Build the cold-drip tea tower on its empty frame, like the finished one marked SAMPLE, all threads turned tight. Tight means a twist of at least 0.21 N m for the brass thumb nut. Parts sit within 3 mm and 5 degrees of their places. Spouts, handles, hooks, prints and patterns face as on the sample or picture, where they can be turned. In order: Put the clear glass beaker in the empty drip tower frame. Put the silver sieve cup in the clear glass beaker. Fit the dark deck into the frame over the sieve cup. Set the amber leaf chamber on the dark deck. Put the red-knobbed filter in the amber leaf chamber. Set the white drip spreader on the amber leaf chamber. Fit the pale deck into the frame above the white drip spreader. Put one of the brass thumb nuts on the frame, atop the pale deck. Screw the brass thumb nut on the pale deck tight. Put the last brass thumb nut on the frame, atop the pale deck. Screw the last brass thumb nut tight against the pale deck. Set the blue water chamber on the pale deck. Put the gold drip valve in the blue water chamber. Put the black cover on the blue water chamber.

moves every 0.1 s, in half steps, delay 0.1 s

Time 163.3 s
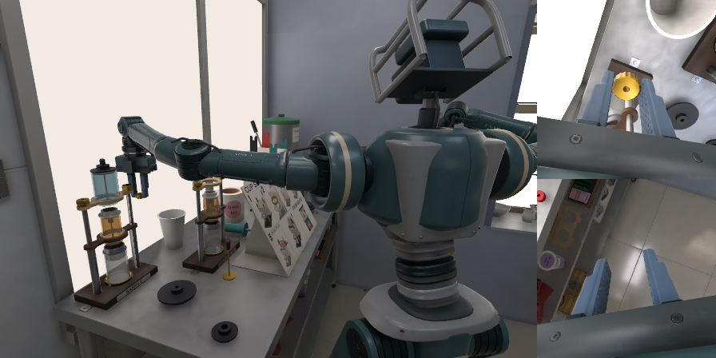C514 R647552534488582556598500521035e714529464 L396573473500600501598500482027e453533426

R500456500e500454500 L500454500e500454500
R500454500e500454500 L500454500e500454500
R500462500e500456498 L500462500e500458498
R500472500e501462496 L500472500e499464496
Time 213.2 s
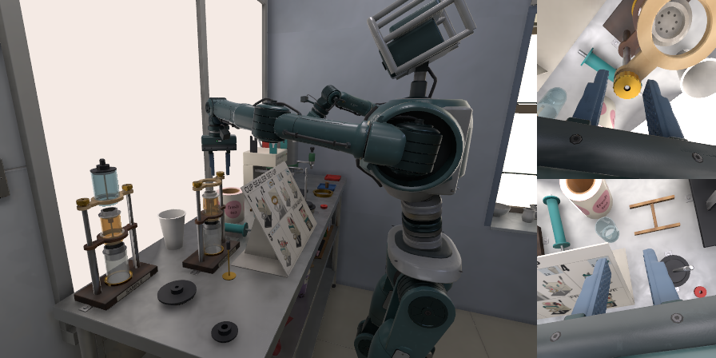C514 R528538560446582519534500594035e623515580 L457560491500600499402500482037e499512429

hold
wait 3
L500502500
hold
L500502500
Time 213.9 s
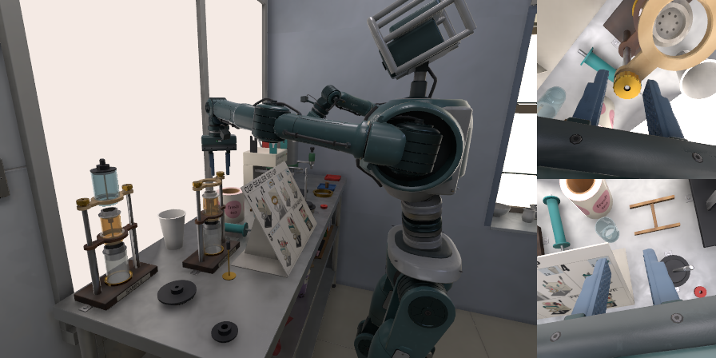C514 R528538560446582519534500594035e623515580 L457560491500600499402500482037e499512429

hold
hold
L500500500500500500462
hold
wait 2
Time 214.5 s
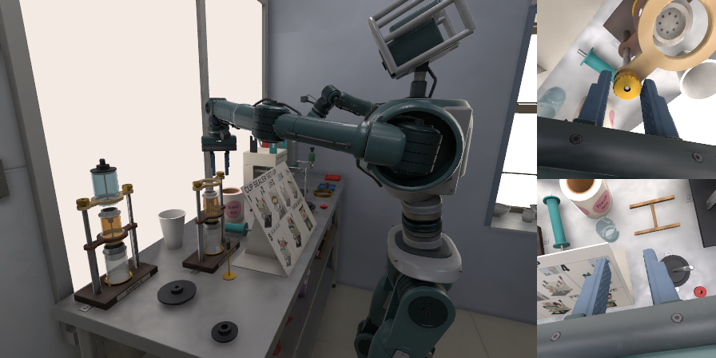C514 R528538560446582519534500594035e623515580 L457560491500600499402500482027e499512429

hold
hold
L500500500500522500500
L500500500500562500500
L500500500500592500500
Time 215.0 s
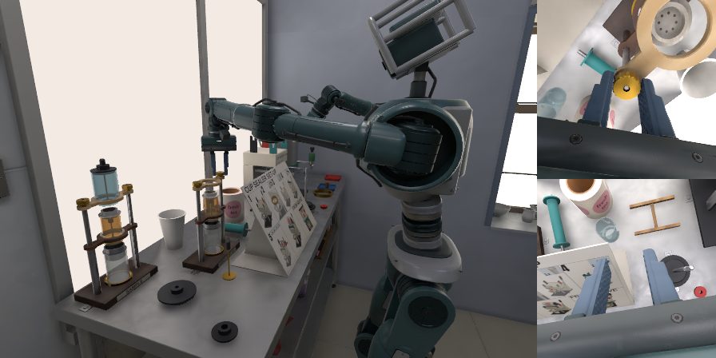C514 R528538560446582519534500594035e623515580 L457560491500600499401500487026e499512429

L500500500500602500500
L500500500500606500500
L500500500500606500500
L500500500500582500500
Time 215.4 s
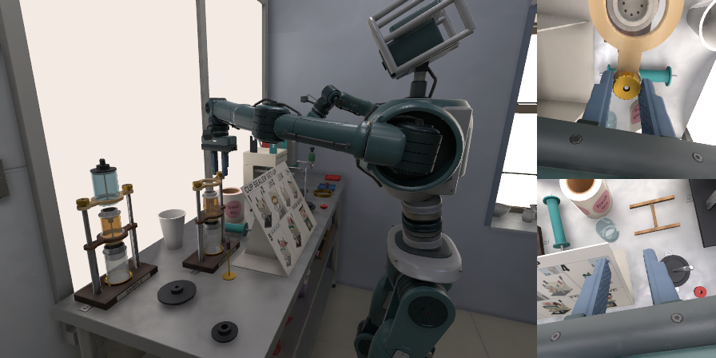C514 R528538560446582519534500594035e623515580 L457560491500600499415500553027e499512429

L500500500500544500500
hold
hold
L500500500500520500500
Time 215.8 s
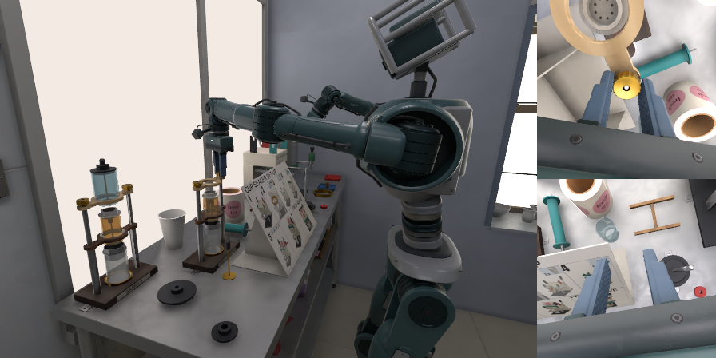C514 R528538560446582519534500594035e623515580 L457560491500600499441501580027e499512429

L500500500500536500500
L500500500500528500500
L500500500500512500500
L500500500
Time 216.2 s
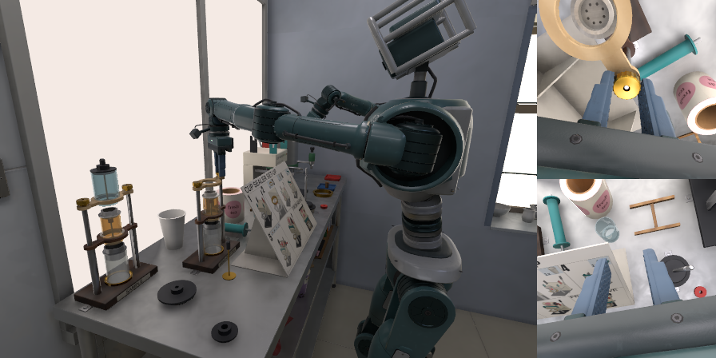C514 R528538560446582519534500594035e623515580 L457560491500600499455501589026e499512429

hold
L500500500500500500510
hold
L500500500500500500506
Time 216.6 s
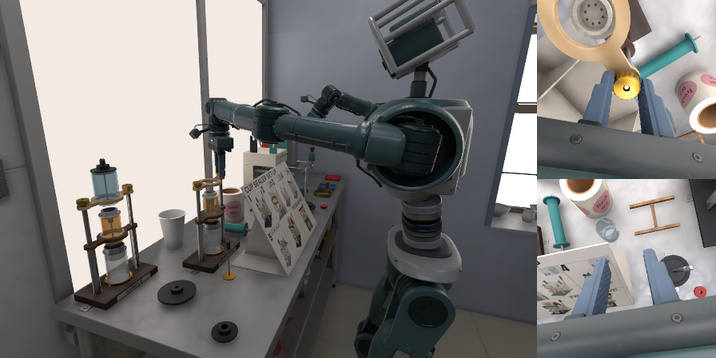C514 R528538560446582519534500594035e623515580 L457560491500600499456501590029e499512429

hold
L500498500
L500488500
L499474498
L495460489
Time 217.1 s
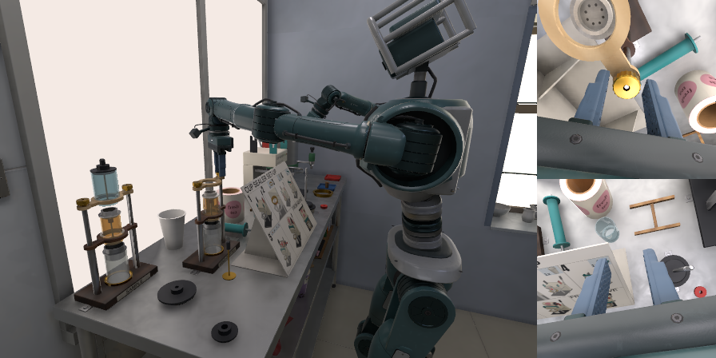C514 R528538560446582519534500594035e623515580 L457559491500600499456501590035e499512429

L491454473500500500504
L479458446
L471470419
L464486402
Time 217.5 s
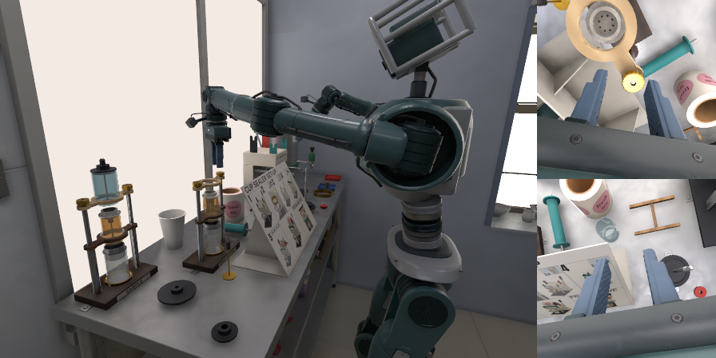C514 R528538560446582519534500594035e623515580 L455551485500600499456501590039e498508425

L465502400
L469520411
L474534426
L483540453
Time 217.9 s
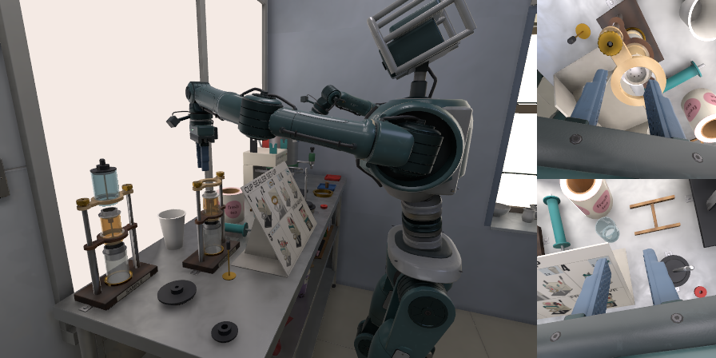C514 R528538560446582519534500594035e623515580 L448550465500600499455500590039e493508407

L492540480
L498534494
L500524500
L500512500
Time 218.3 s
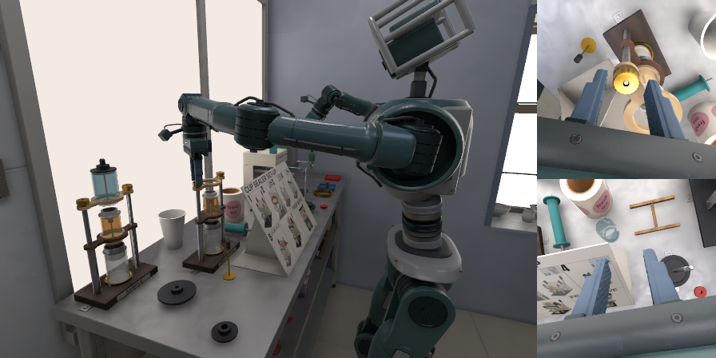C514 R528538560446582519534500594035e623515580 L446558459500600499456501590039e492512401

L500504500
hold
L500500500500500500460
hold
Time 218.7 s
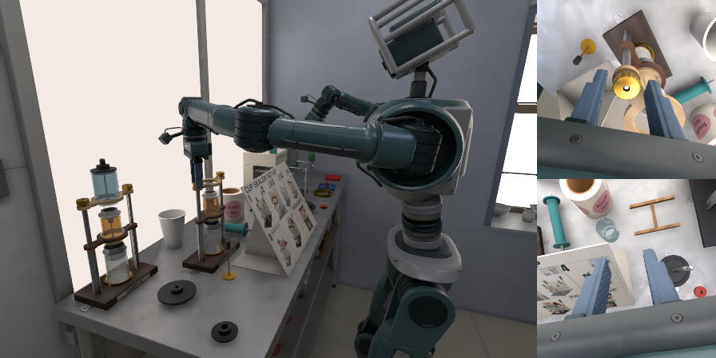C514 R528538560446582519534500594035e623515580 L446560459500600499456501590039e492513401

hold
hold
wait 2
L500500500500504500500
L500500500500508500500
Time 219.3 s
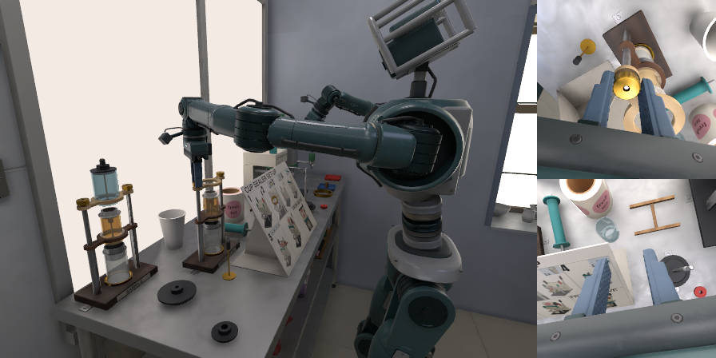C514 R528538560446582519534500594035e623515580 L446560459500600499456501590026e492513401

L500500500500516500500
L500500500500524500500
L500500500500530500500
L500500500500536500500
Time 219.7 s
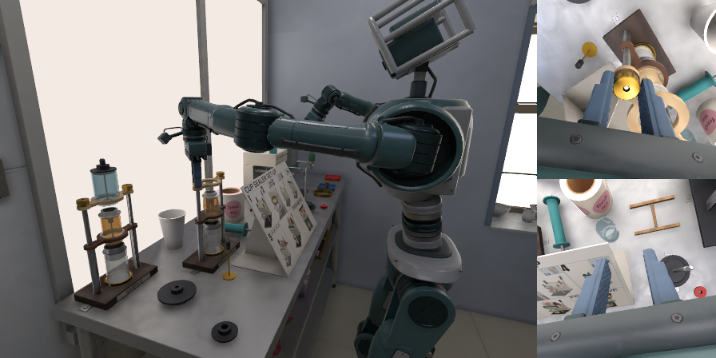C514 R528538560446582519534500594035e623515580 L446560459500600499465501594026e492513400

L500500500500540500500
L500500500500540500500
L500500500500540500500
L500500500500542500500
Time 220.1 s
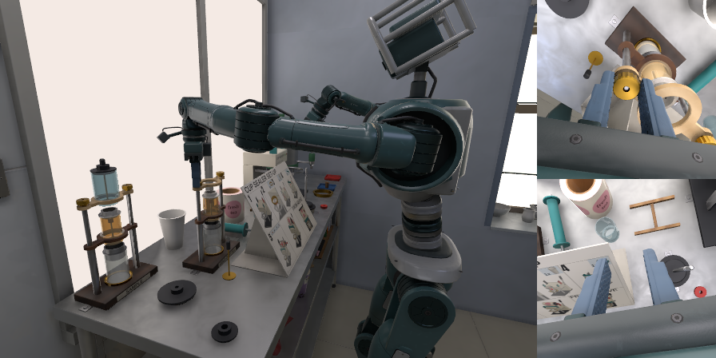C514 R528538560446582519534500594035e623515580 L446560459500600499490501599026e492513400

L500500500500540500500
L500500500500534500500
L500500500500528500500
L500500500500522500500
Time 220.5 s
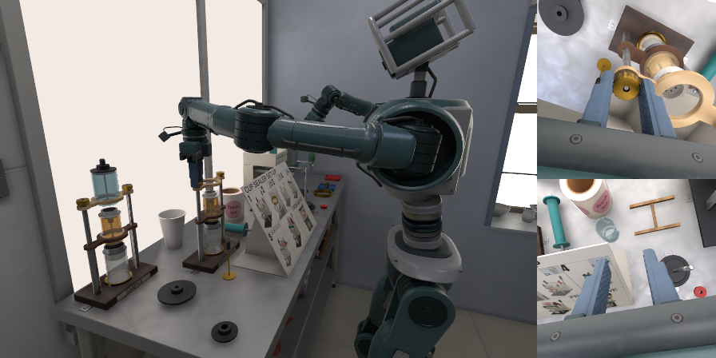C514 R528538560446582519534500594035e623515580 L446560459500600499517501599027e492513400

L500500500500514500500
hold
hold
L500500500500518500500
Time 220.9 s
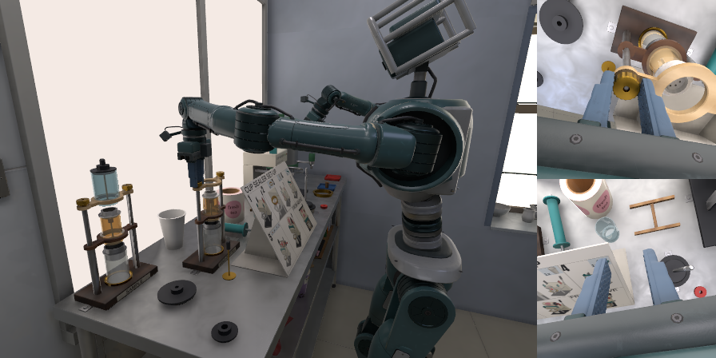C514 R528538560446582519534500594035e623515580 L446560459500600499527501596026e492513400

L500500500501536502500
L500500500501528502500
L500500500500514500500
L502500499
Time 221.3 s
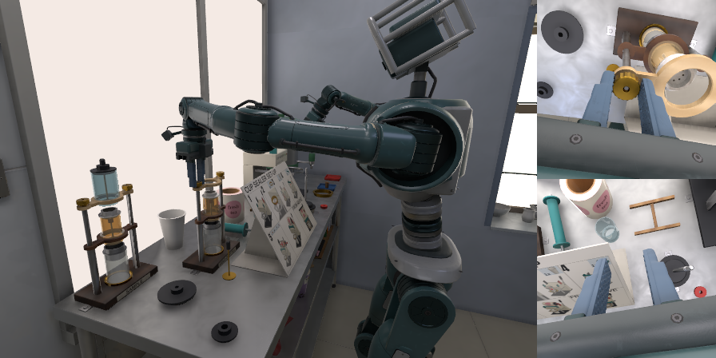C514 R528538560446582519534500594035e623515580 L446560459499600500542500591026e492513400

hold
R497500499 L502500499500502500510
R488502498500496500500
R478506498500492500500 L502500499500502500508
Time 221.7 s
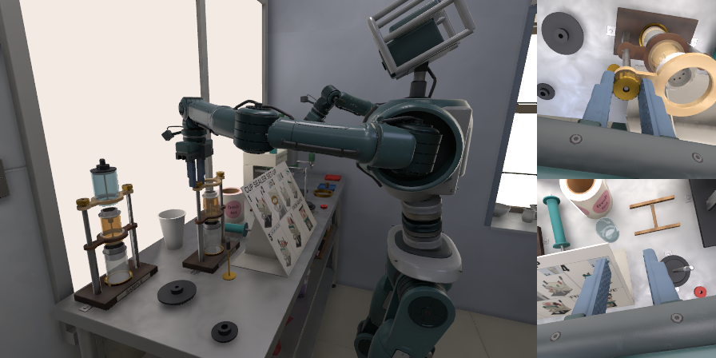C514 R528538560446582519534500594035e622514580 L446560459499600500543500590028e492513400

R466510497500484500500
R457512496500474500500 L498498501
R456512494500466500500 L498486501
R458512494500464500500 L502472499
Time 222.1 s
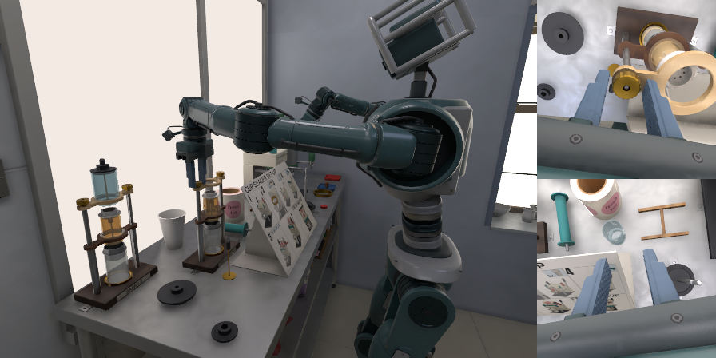C514 R521540559444582513522500597035e619513581 L446560459499600500544500590036e492513400

R460512493500462500500 L506452489502500504500
R460512493500462500500 L512440476503498507500
R460512493500462500500 L522438450507496517500
R460514493500462500500 L534446425511496526500
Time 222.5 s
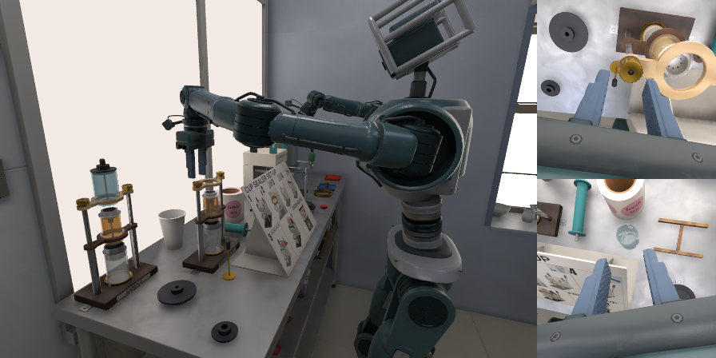C514 R513543558443582497495500600035e614512581 L447551457497600501543501590036e492509396

R462514492500462500500 L542458409512494530500
R462514492499462503500 L547470405512494530500
R463516494499462503500e464490498 L547478405512494530500
R464518496500462500500e457490496 L547484405513494531500
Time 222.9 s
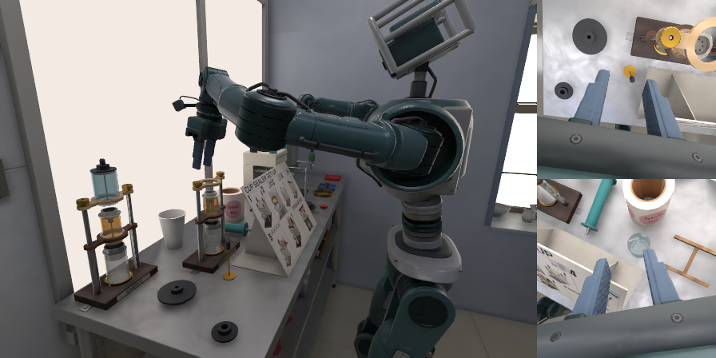C514 R504545557446582481468500595035e607512581 L455542439477597508540502592036e498507368

R463518494502462499500 L548488402512494530500
R465520493500462500500 L547492400512494530500
R467522494500462500500 L546496407511496526500
R468524496500462500540 L541498418508496520500
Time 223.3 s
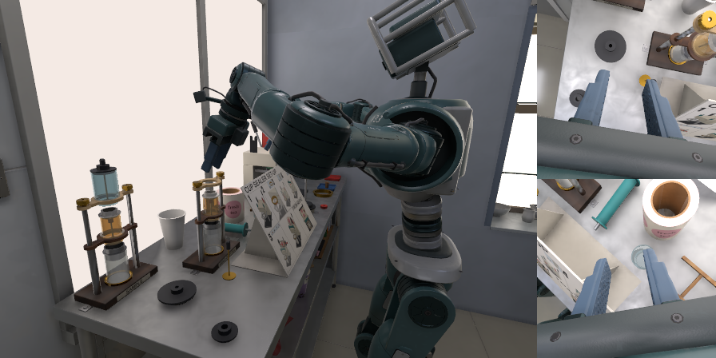C514 R496549555453582467443501582035e596511580 L465539419455588516535501594036e514512342

R470526495501464502540 L531500439505498511500
R472532496501466502540 L519502462502500506500
R478544498500472500534 L509502481
R484558498500480500500
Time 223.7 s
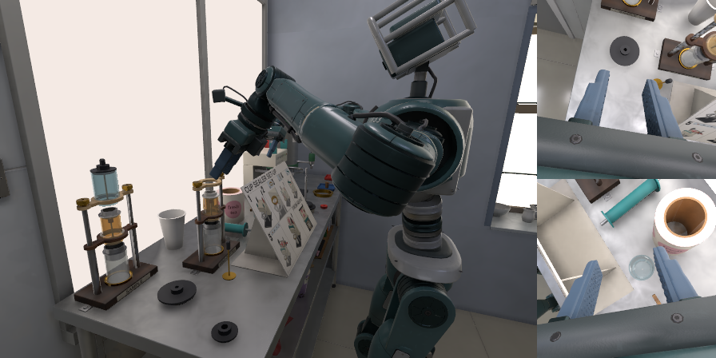C514 R490555555463582456424500565060e585513578 L472539406445582519534500594036e530518329

R491578499500490500500
R497596499
R500606500e493536499
R500608500e490536496
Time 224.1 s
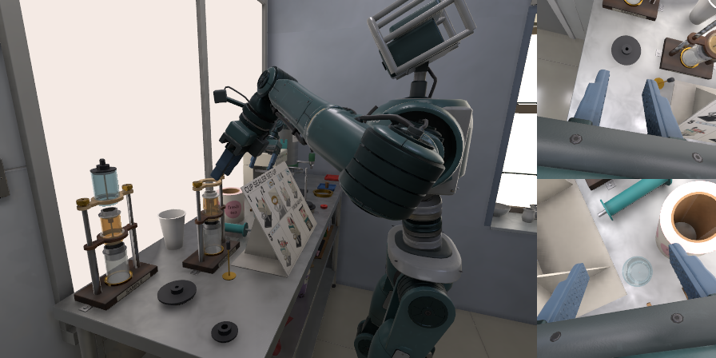C514 R488574554467582452418500557085e580522576 L472539405446582519534500594036e531518329

R500602500
R500590500
R500566500
R500540500
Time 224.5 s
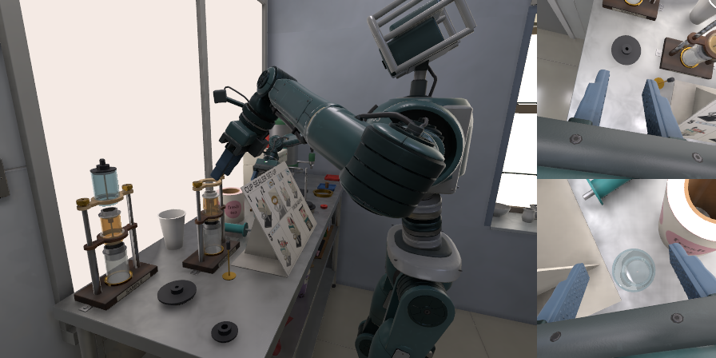C514 R488594554467582453418500557085e577529575 L472539405446582519534500594036e531517329

R500518500
hold
hold
hold
R503512501
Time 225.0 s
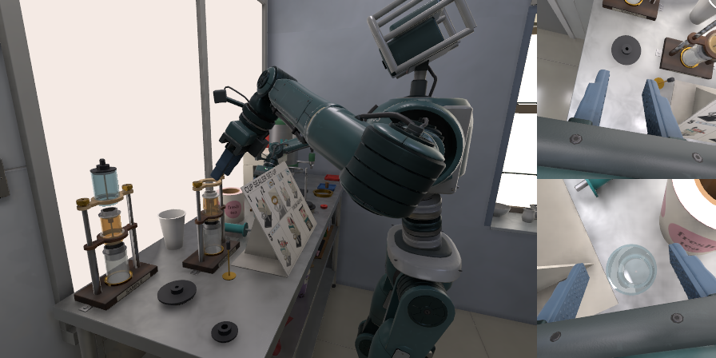C514 R488598554467582453418500557085e577531575 L472539405446582519534500594036e531517329

R503528503
R503544501
R500548500
R500540500
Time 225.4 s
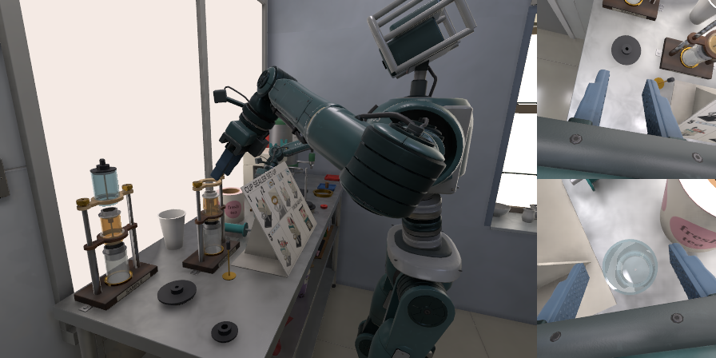C514 R488603555467582453418500557085e576533574 L472539405446582519534500594036e531517329

R500526500
hold
R500504500
hold
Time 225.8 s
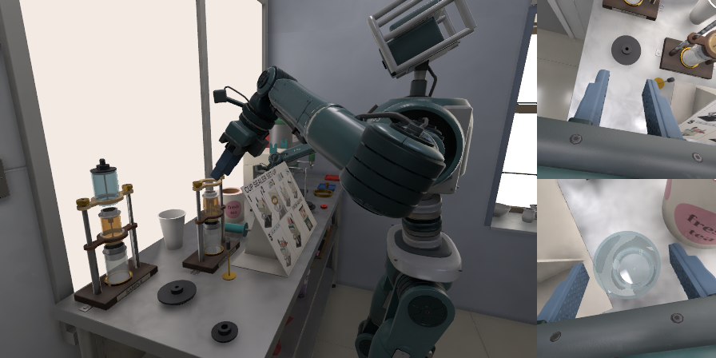C514 R488609555467582453418500557085e575536573 L472539405446582519534500594036e531517329

R500500500500498500471
hold
R500500500500500500500
hold
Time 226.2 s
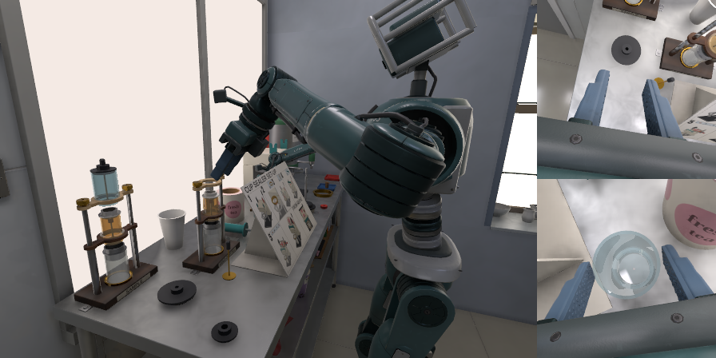C514 R488609555468582453418500557067e575536573 L472539405446582519534500594036e531517329

hold
hold
hold
R500500500500500500494
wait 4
R500488500
R500472500
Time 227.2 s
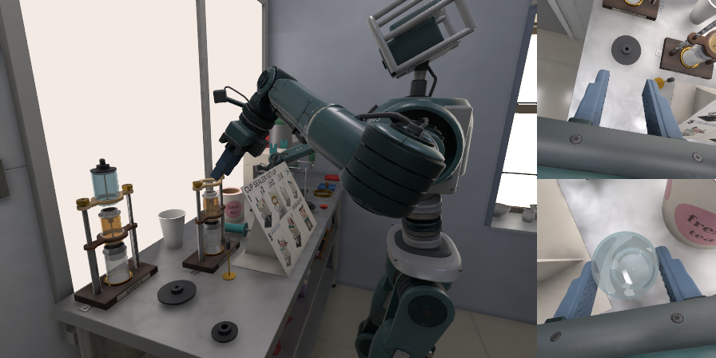C514 R488609555467582453418500557060e575536573 L472539405446582519534500594036e531517329

R500448500
R501428502
R501408502e514452514
R500396500
